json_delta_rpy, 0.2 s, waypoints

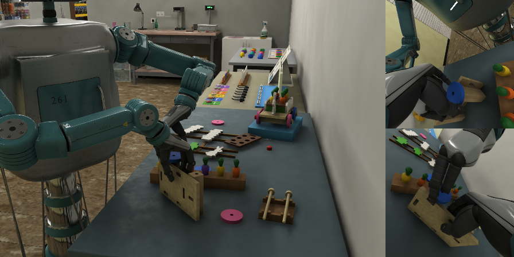R 427 117 947, 3 0 -100, 22 98 1, 18, tips 15 30 124, 24 63 125, 6 63 125. L 372 157 983, 29 -8 -95, 24 97 0, 40, tips 15 -8 125, 15 -81 125, 6 -44 67. Base. Camera 1097 -558 1403, -64 70 -32, 74 67 0

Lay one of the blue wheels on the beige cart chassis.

{"right": {"thumb": {"thumb_x": 0.0, "thumb_y": -0.3, "thumb_z": 0.0}, "index": {"index_x": 0.0, "index_y": -0.4, "index_z": 0.1}, "middle": {"middle_x": 0.0, "middle_y": 0.1, "middle_z": 0.0}}, "left": {"grip": 0.47, "thumb": {"thumb_x": 0.0, "thumb_y": 4.0, "thumb_z": 0.0}, "index": {"index_x": 0.0, "index_y": -5.5, "index_z": 0.0}, "middle": {"middle_x": 0.0, "middle_y": 0.0, "middle_z": 1.6}}}
